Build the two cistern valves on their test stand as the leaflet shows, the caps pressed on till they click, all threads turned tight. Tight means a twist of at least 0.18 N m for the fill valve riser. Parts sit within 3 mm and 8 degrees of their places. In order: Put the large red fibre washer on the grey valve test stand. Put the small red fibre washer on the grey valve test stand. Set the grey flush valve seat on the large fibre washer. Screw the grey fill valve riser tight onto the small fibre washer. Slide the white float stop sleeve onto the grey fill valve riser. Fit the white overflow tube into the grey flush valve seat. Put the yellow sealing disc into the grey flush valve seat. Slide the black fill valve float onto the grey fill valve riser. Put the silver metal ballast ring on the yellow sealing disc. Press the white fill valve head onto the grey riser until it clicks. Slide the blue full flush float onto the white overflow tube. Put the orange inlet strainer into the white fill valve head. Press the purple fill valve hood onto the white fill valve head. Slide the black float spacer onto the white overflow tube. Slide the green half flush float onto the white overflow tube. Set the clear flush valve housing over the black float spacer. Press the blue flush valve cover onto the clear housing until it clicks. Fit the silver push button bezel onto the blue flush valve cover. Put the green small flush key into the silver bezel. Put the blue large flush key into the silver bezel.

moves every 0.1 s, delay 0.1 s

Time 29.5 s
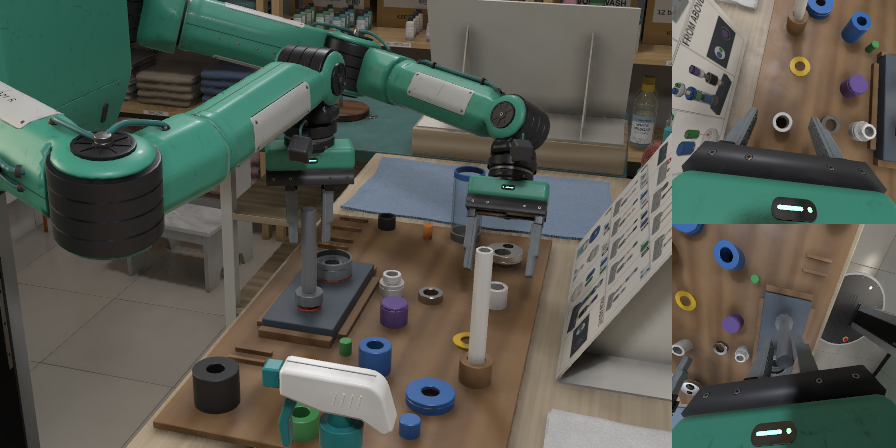C523 R492621527500600499402500483031e447573447 L557638540484582445404499527074e504587640

R499499500499440500500
R499499500499440500500
R499499500500439500500e500493499
R499499500501439500500
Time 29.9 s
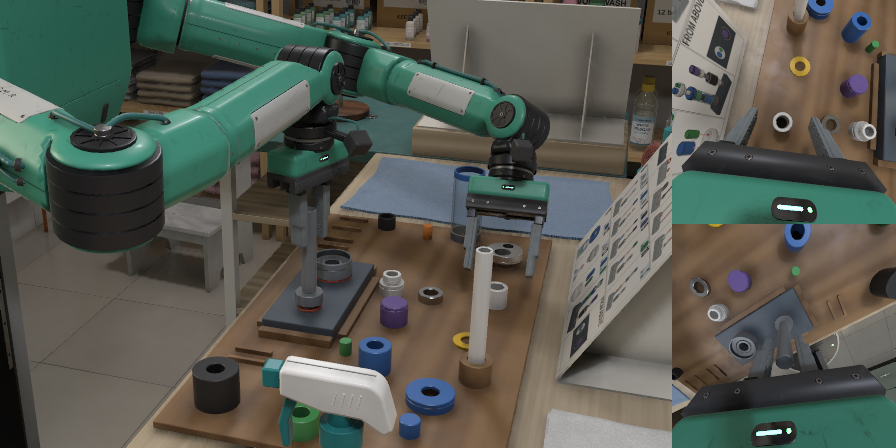C523 R492621527500600498448499415031e447571447 L557638540484582445404499527074e504587640

R499499500500439500500
R499499500500439500500
R499499500500439500500
R499499500500440500500
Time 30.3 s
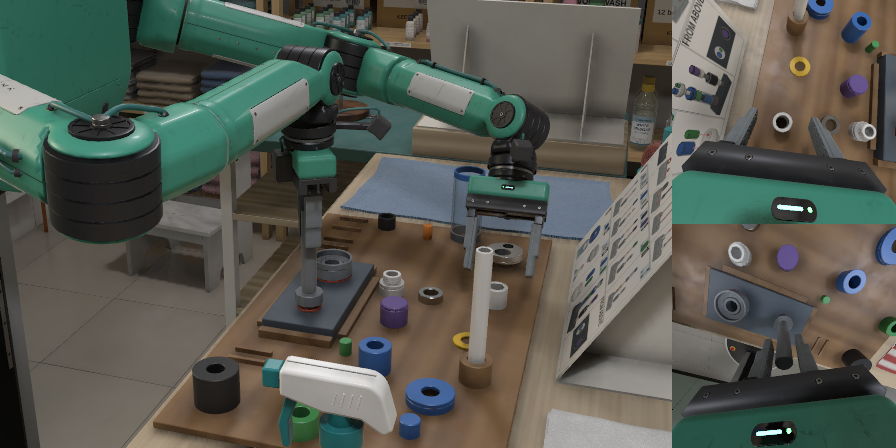C523 R492620527501600499534499406031e447569447 L557638539484582445404499527074e504587640

R499499500500440500500
R499499501500439500500
R499500501500439500500
R499500500500439500500e500494499
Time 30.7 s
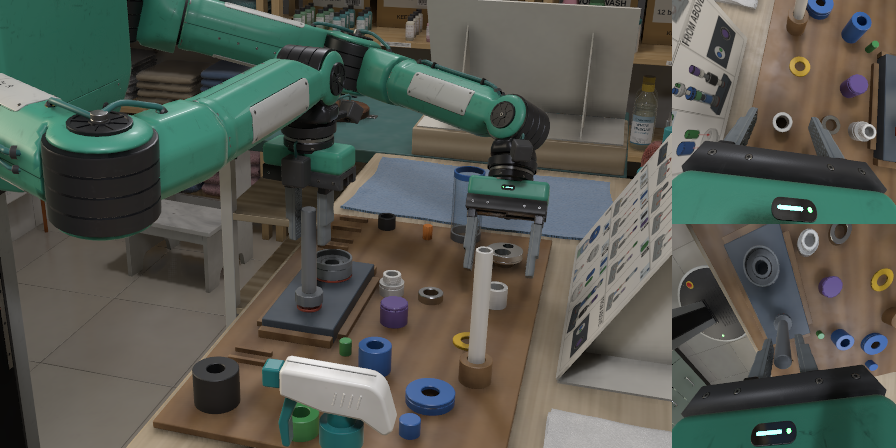C523 R492620527501600500594499466031e446568446 L557638540484582445404499527074e504587640

R498499500500440500500
R499498500500440500500
R499499501500439501500
R499500501500440501500
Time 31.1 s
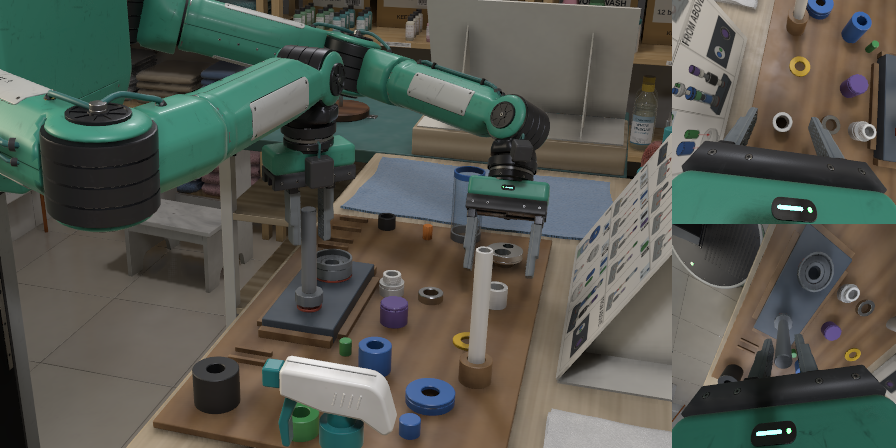C523 R492620527501600500586499551031e446566446 L557638540484582445404499527074e504587640

R499499500500446500500
R499499500500456500500
R498499500500474500500
R498499500500490500500
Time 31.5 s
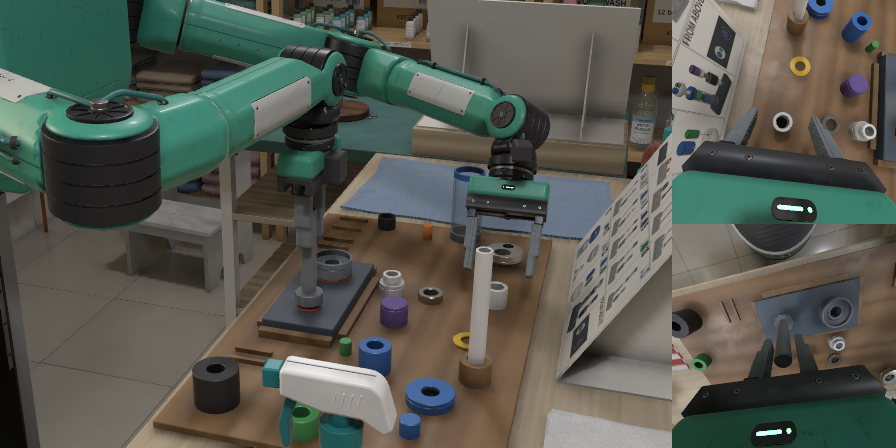C523 R492620527499600500526500596031e447566446 L557638540484582445404499527074e504587640

R499499500
hold
R499500500500501500469
hold
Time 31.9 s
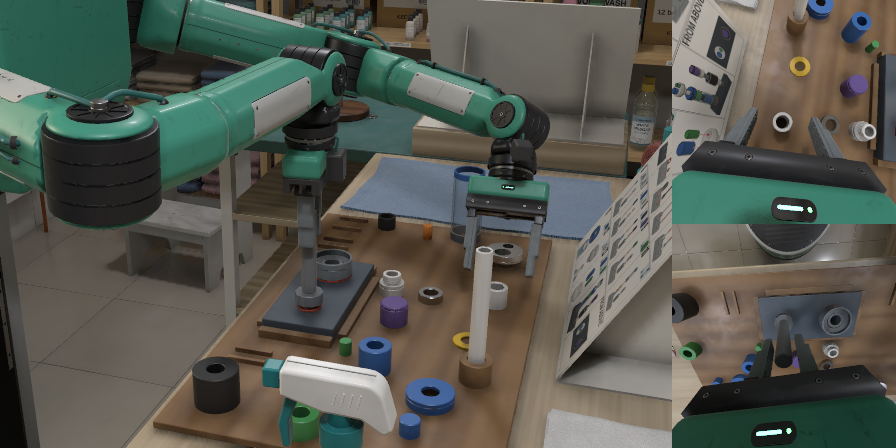C523 R492620527499600500518500598031e447566446 L557638540484582445404499527074e504587640

R499499500
hold
R499499501500503500500
R499499501500517500500
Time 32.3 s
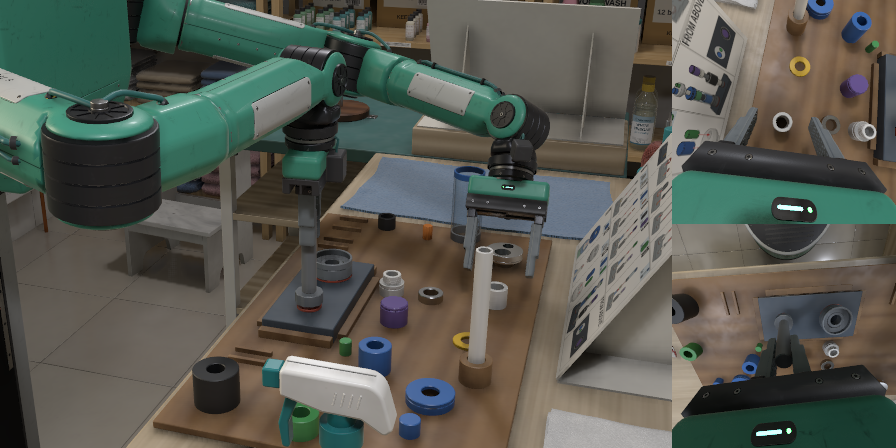C523 R492621527499600500519500598019e447566446 L557638540484582445404499527074e504587640

R499499500500534500500
R499499500500547500500
R499499501500553500500e500500500
R499499501500555500500
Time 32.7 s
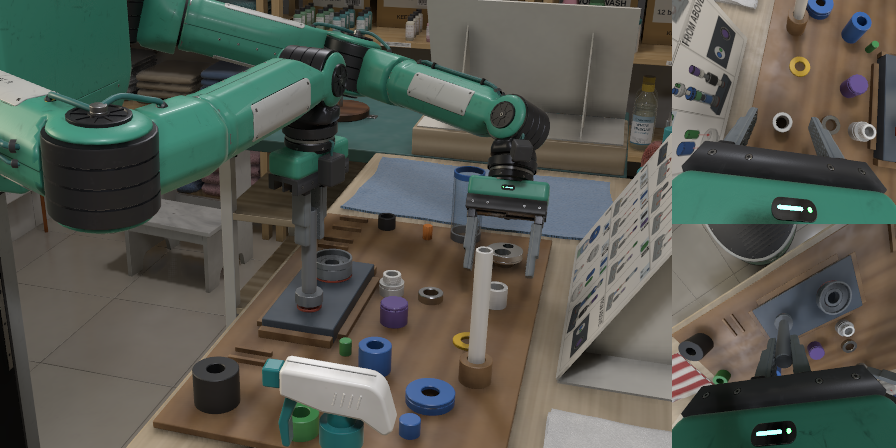C523 R492621527499600500565500576019e446566446 L557638539484582445404499527074e504587640

R499499501500555500500
R499499501500555500500
R499499501500555500500
R499499501500556500500
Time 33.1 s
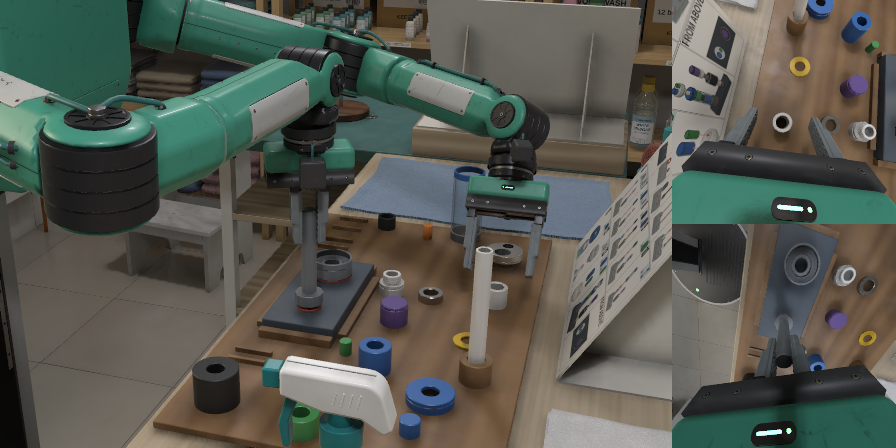C523 R492621527500600501600500496019e446567446 L557638539484582445404499527074e504587640

R499499501500556500500
R500499501500555500500
R500499501500555500500
R500499501500556499500e501501501
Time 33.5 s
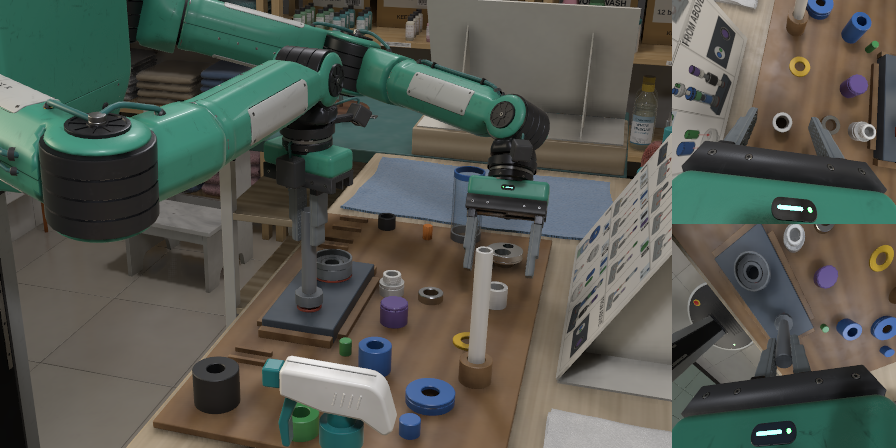C523 R492621527501600500574500432019e446568446 L557638539484582445404499527074e504587640

R500499501500556499500
R500499501500556499500
R500499501500555499500
R500499500500555499500
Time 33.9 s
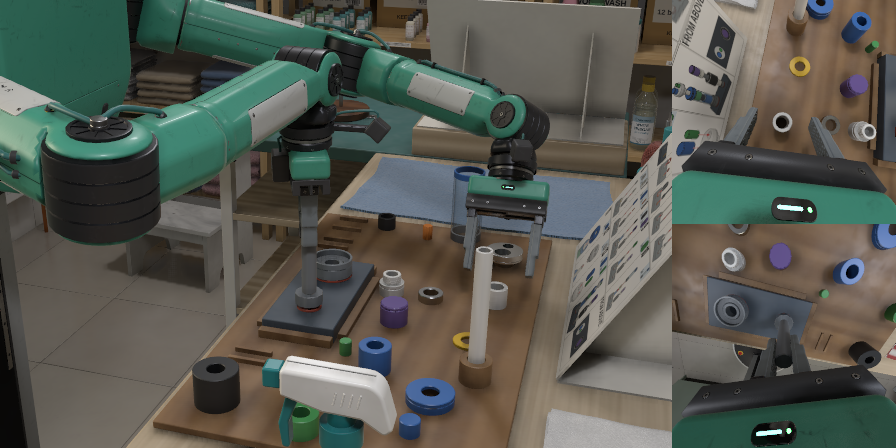C523 R492621527501600499501499400019e446569446 L557638539484582445404499527074e504587640

R500499500500556499500
R500499500500556499500
R500499500500556499500
R500499500500555499500e501503502
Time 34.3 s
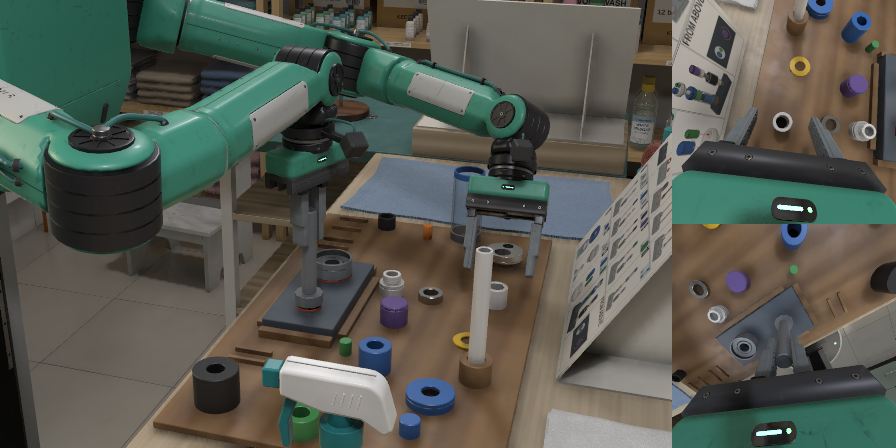C523 R492621527500600499429499430019e446572447 L557638540484582445404499527074e504587640

R500499500500554499500
R500499500500549500500
R500499500500541500500
R500499500500525500500
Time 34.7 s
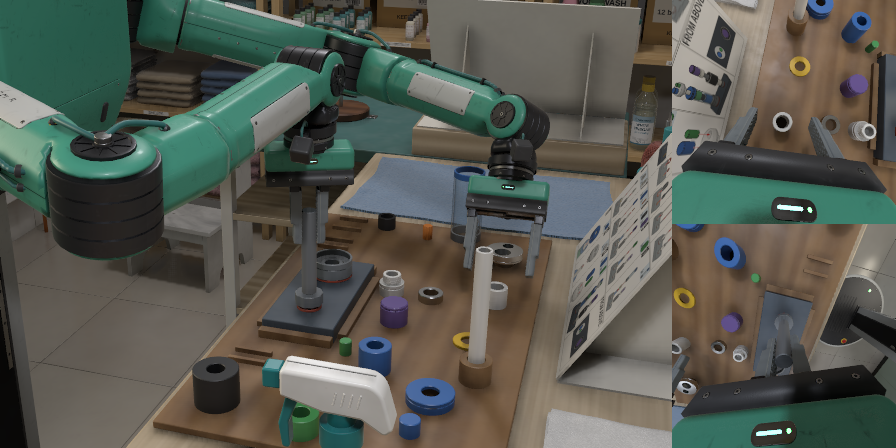C523 R492621528500600499400500502019e447574448 L557638540484582445404499527074e504587640

hold
hold
hold
R499499500500500500512
hold
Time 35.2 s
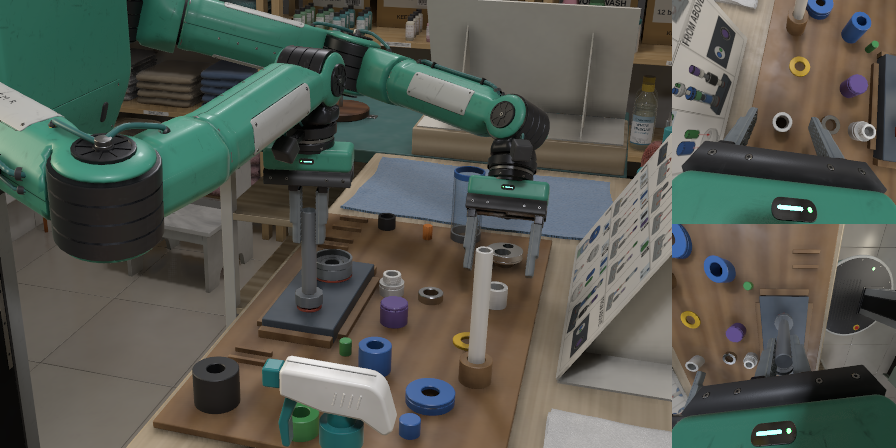C523 R492621528499600499401500511019e447574448 L557638540484582445404499527074e504587640

hold
R499499500
R499499500500489500500
R499499500500470500500
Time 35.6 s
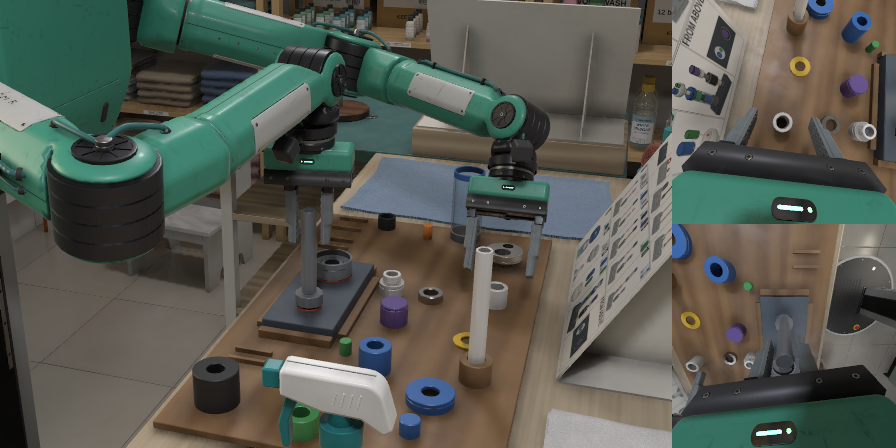C523 R492621527499600499401500511031e447574448 L557638539484582445404499527074e504587640

R498499500500454500500
R498499500500445500500e501493500
R499499500500441500500
R499499500500440500500
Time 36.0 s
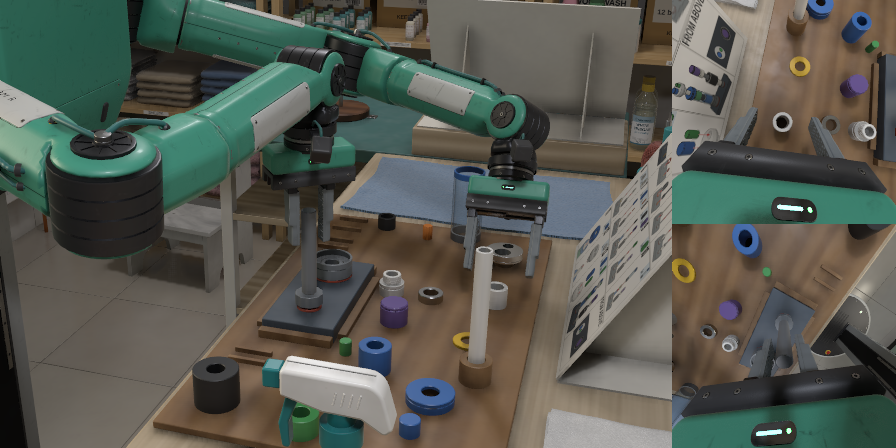C523 R492621527500600499411499454031e447572447 L557638540484582445404499527074e504587640

R499499500500439500500
R499499500500439500500
R499499500500439499500
R499500500500439499500
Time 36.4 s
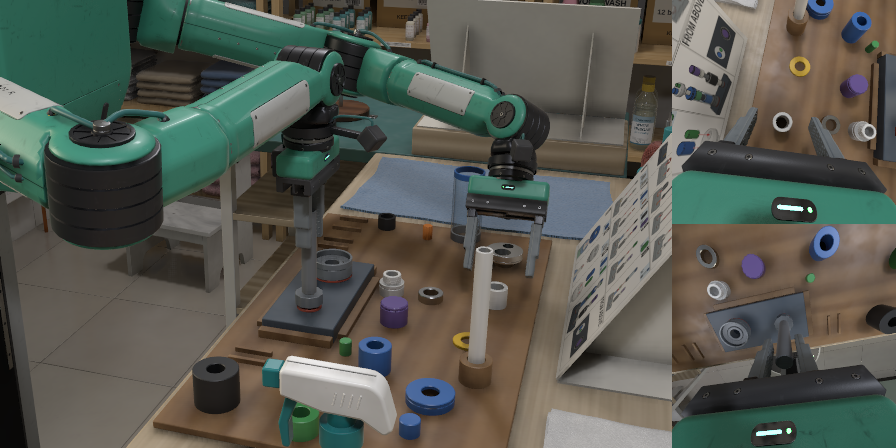C523 R492621527500600499479499402031e447570447 L557638540484582445404499527074e504587640

R499499500500439500500e500493499
R499499500500440500500
R499499500500440500500
R499500500500439500500
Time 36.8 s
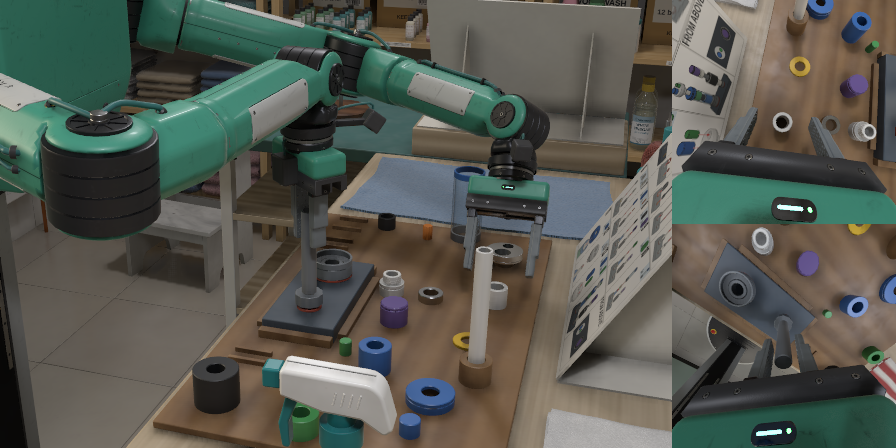C523 R492621527501600500562499421031e446568446 L557638540484582445404499527074e504587640

R499499501500439500500
R499499501500439500500
R499499501500439500500
R499499500500439500500
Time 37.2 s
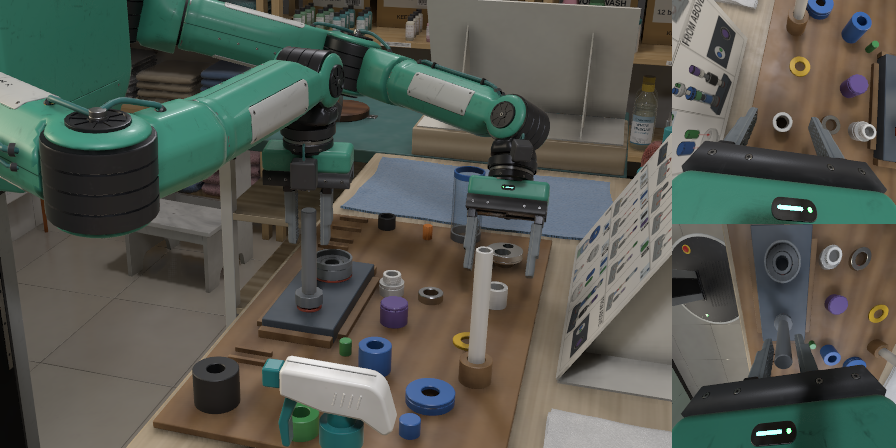C523 R492621527501600501600499498031e446567446 L557638540484582445404499527074e504587640

R499499500500439500500
R499499500500439500500e502495502
R499499501500443500500
R499499501500450500500
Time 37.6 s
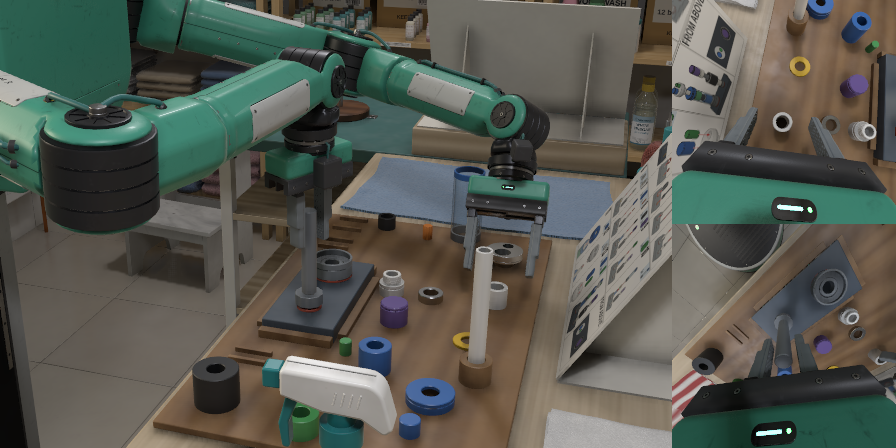C523 R492621527500600501565500576031e446566446 L557638539484582445404499527074e504587640

R499499500500464500500
R499499500500483500500
hold
hold
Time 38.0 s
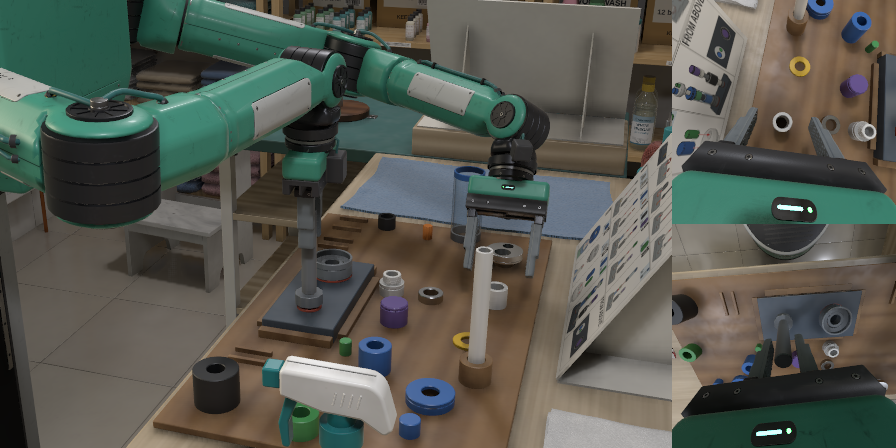C523 R492621527499600501518499598031e447565446 L557638540484582445404499527074e504587640

R499499500500500500469
hold
hold
hold
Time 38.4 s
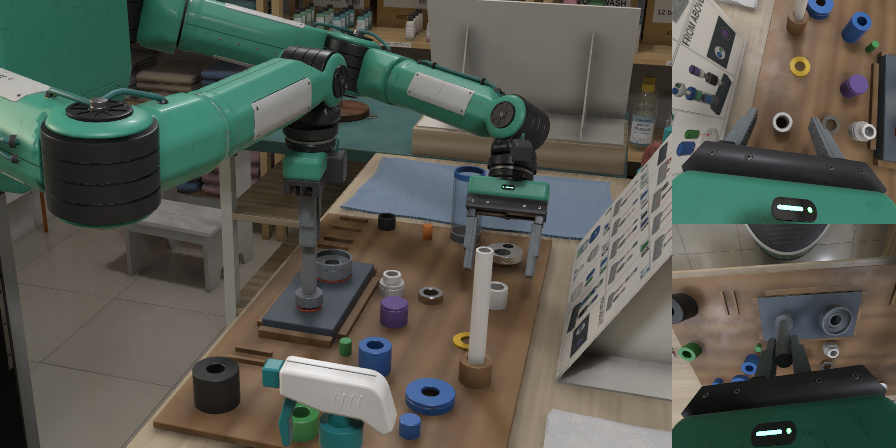C523 R492621527499600501518500598019e447565446 L557638539484582445404499527074e504587640

R499499501500503500500
R499499501500518500500
R499499500500535500500
R499499500500547500500
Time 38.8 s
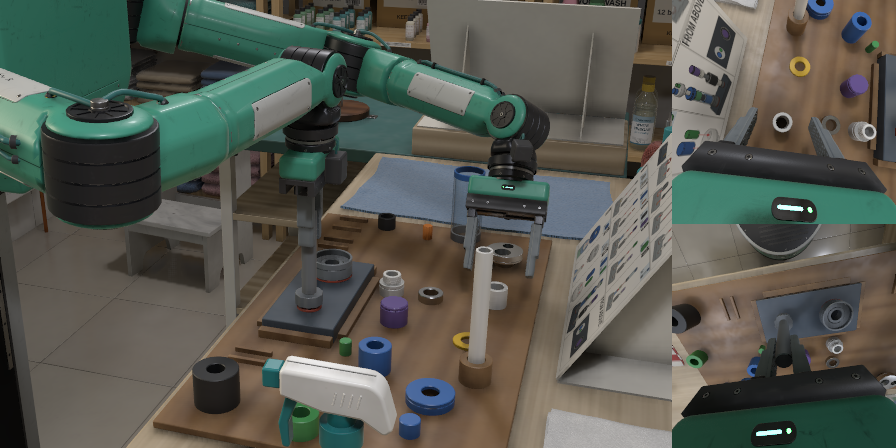C523 R492621527499600501534500594019e447565446 L557638539484582445404499527074e504587640

R499499500500553500500
R499499500500555500500
R499499501500555500500
R499499501500555500500e500501500
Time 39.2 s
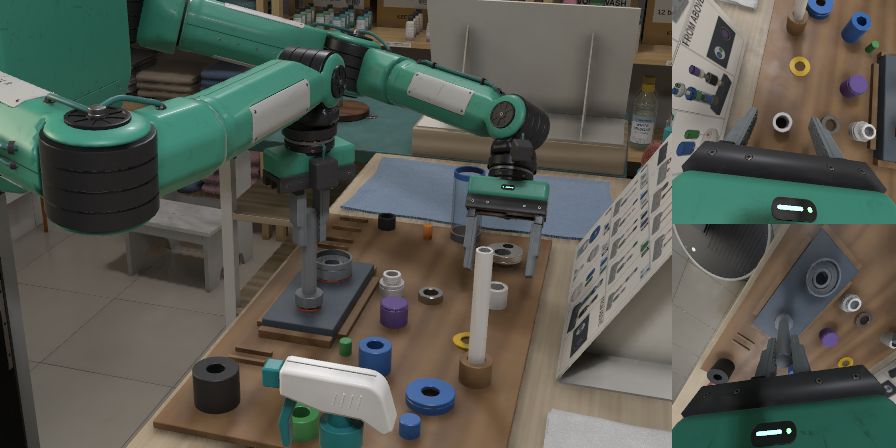C523 R492621527500600501594500535019e446567446 L557638539484582445404499527074e504587640

R499499501500556500500
R499499501500556499500
R499499500500556499500
R500499500500555500500
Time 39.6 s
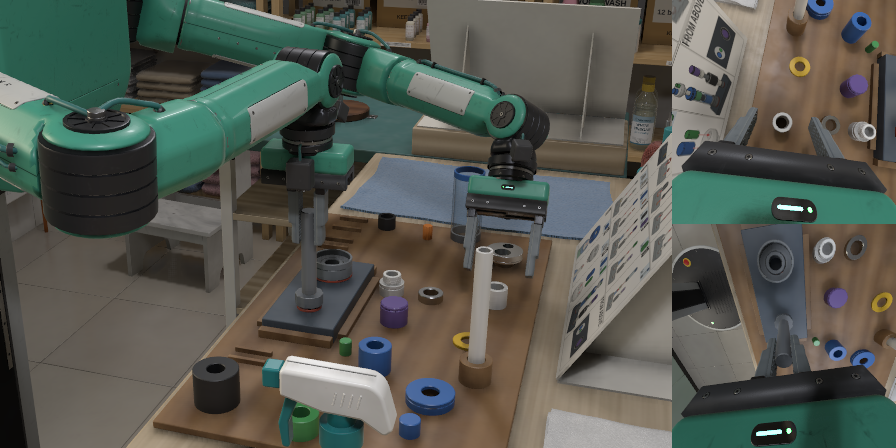C523 R492621527501600500594499466019e446567446 L557638539484582445404499527074e504587640

R500499500500555499500
R500499500500556499500
R500499500500556499500e501501501
R500499500500555500500
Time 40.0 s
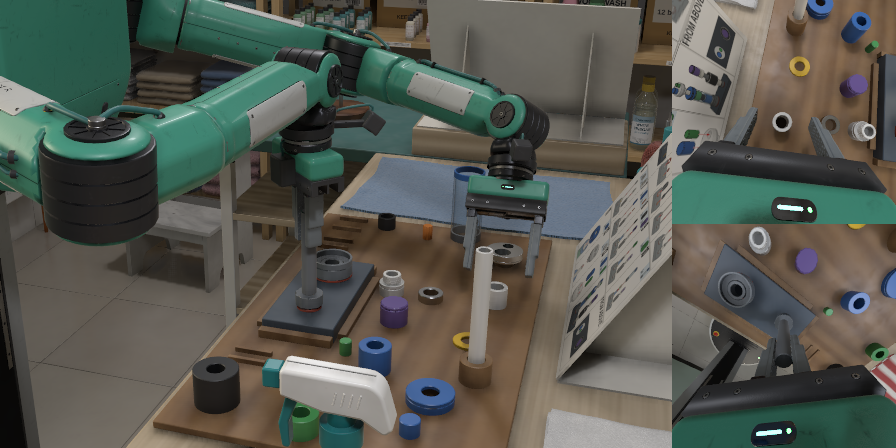C523 R492621527501600500540499409019e446569446 L557638540484582445404500527074e504587640

R500499500500555500500
R500499500500556500500
R500499500500556500500
R500499500500556500500
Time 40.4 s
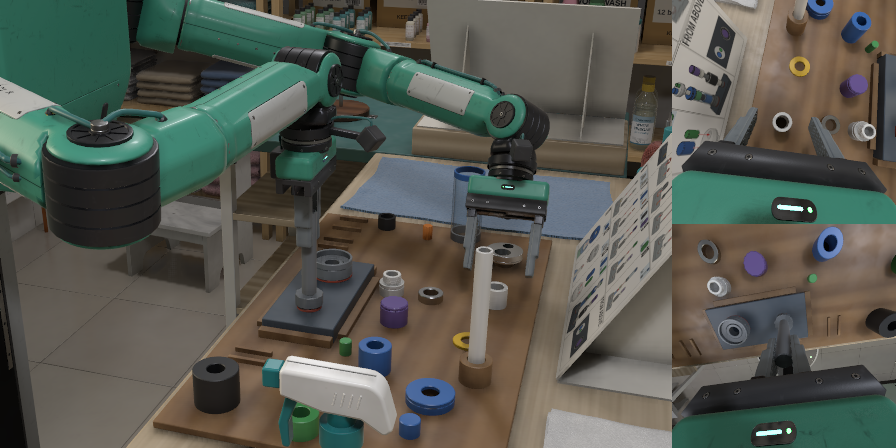C523 R492621527501600499462499407019e446570447 L557638540484582445404499527074e504587640

R500499500500556500500
R500499500500556500500
R499499500500554500500
R499499500500549500500e501503502
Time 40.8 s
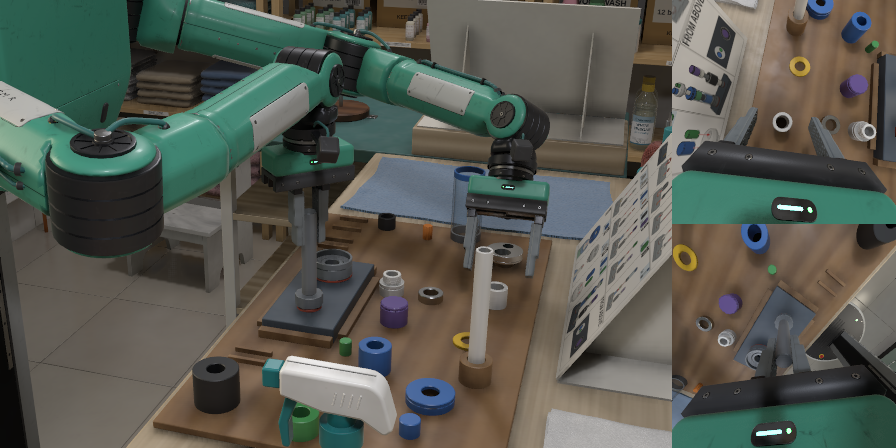C523 R492621528500600499407499463019e447573447 L557638540484582445404499527074e504587640

R499499500500541500500
R499499500500524500500
R499499500500509500500
hold
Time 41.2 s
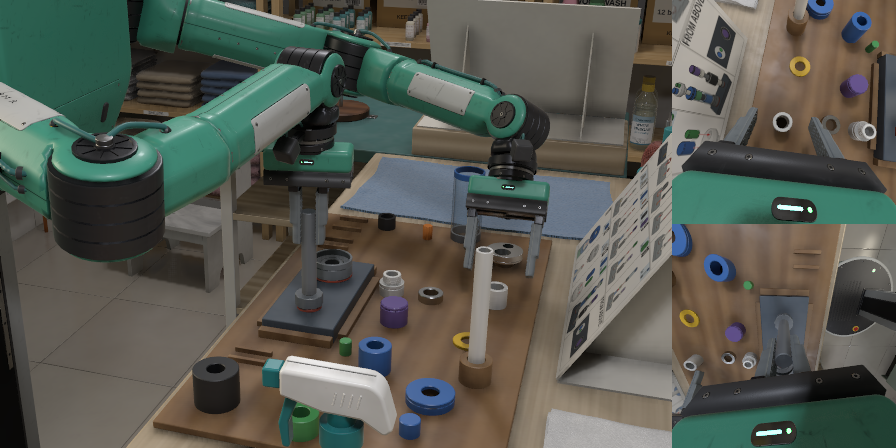C523 R492621528499600499401500511019e447574448 L557638540484582445404499527074e504587640

hold
R499499500500500500512 L499499500500500500474
hold
hold
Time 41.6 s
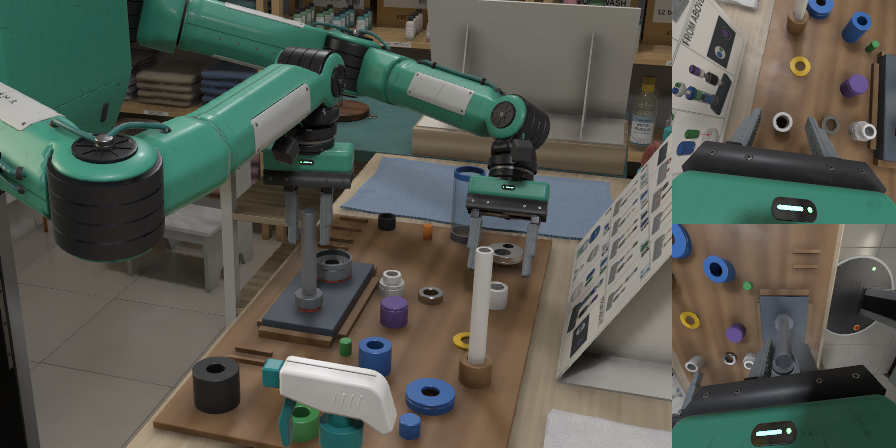C523 R492621528499600499401500511031e447574448 L557638540484582445404499527053e504587640

hold
R499499500500497500500
R499499500500480500500 L498503500
R499499500500461500500 L498509500
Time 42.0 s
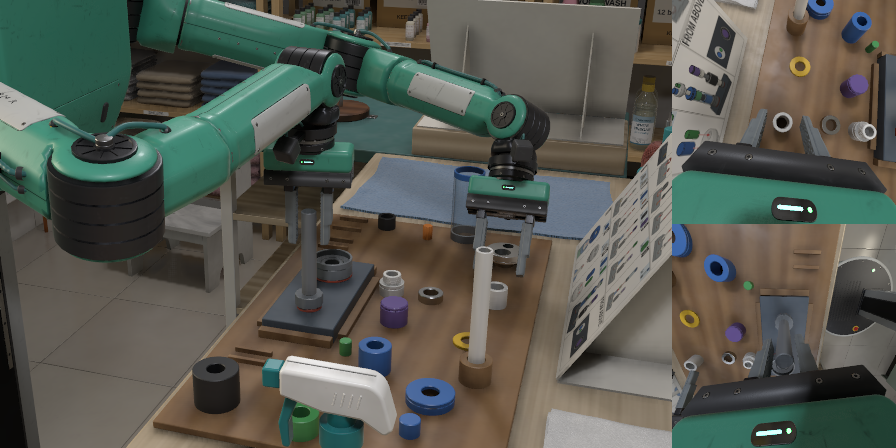C523 R492621527499600499400499506031e447574448 L557638539484582445404499527048e504587640

R498499500500448500500 L498516501
R498499500500443500500 L499519501
R499499500500440500500e501493500 L499516501
R499499500500439499500 L499510500
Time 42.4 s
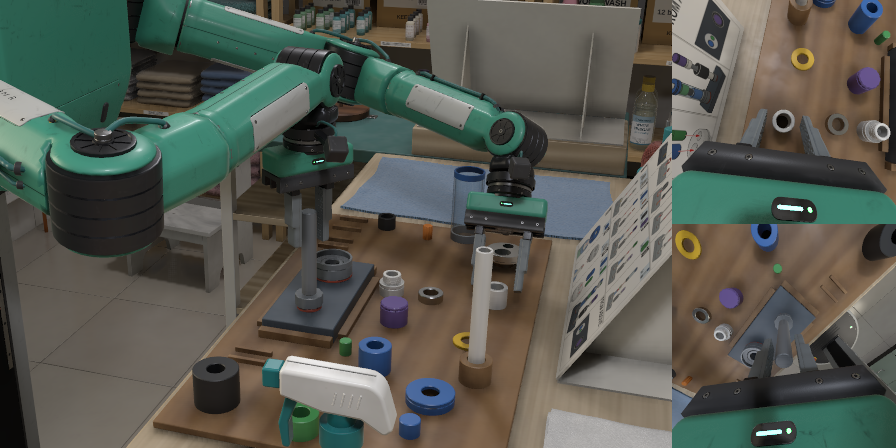C523 R492621527500600499423499436031e447572447 L557645540484582445404499527048e503590639

R499499499500439499500 L498505500
R498499499500439500500
R499499500499439500500
R499499500500440500500
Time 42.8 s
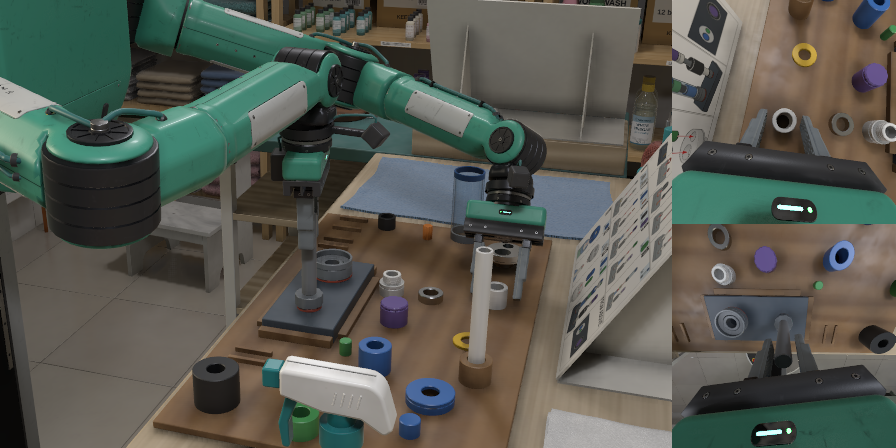C523 R492621527501600499501499400031e446570446 L557647540484582445404499527048e503592639

R499499500500440500500e499494498
R500499500500439500500
R500499500500439500500
R499499500500439500500
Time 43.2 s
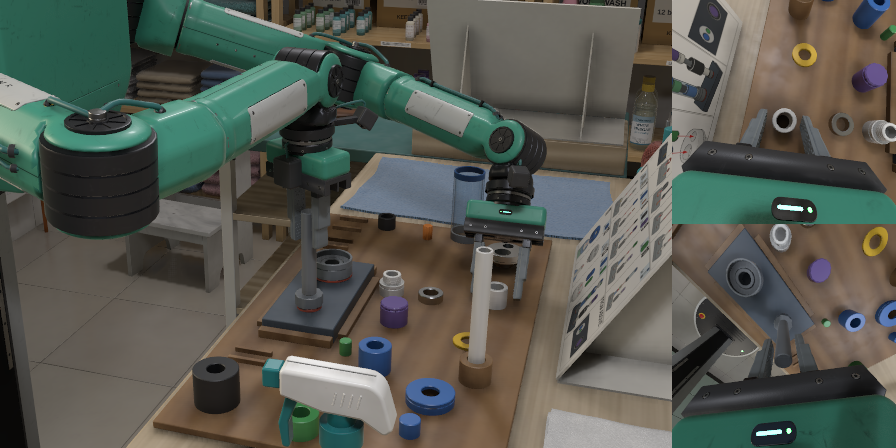C523 R492621527501600500578499437031e446568446 L557647540484582445404499527048e503591639

R499499500500439500500
R499499501500439500500
R500499501500440500500
R500499501500440500500
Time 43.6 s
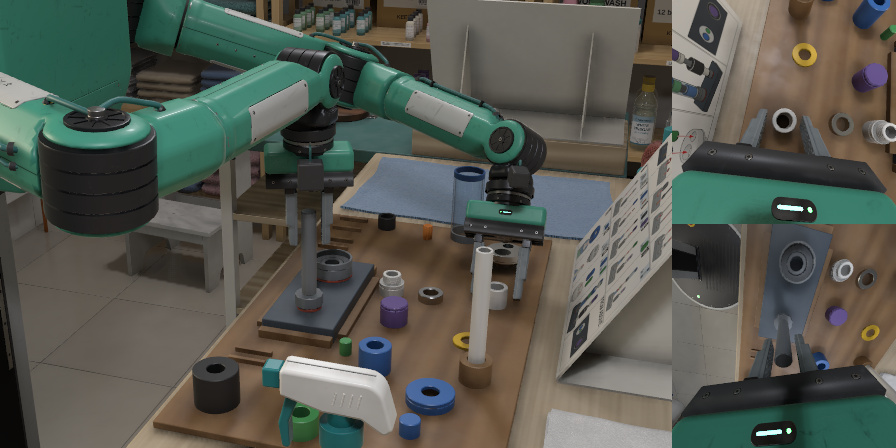C523 R492621527501600501598499520031e446567446 L557647540484582445404499527048e503591639

R499499501500439500500e502496502
R499499501500440500500
R499499500500446500500
R499500500500456500500
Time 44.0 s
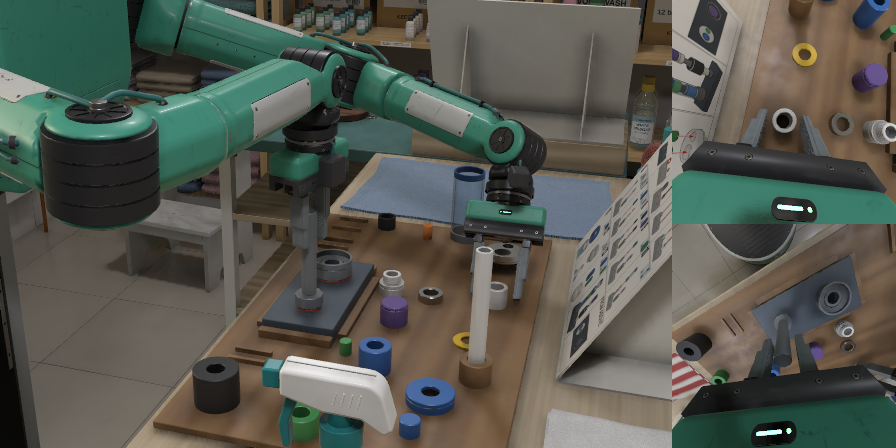C523 R492621527500600501548499588031e446566446 L557647540484582445404499527048e503591639

R499500500500474500500
R499499500500490500500
hold
hold
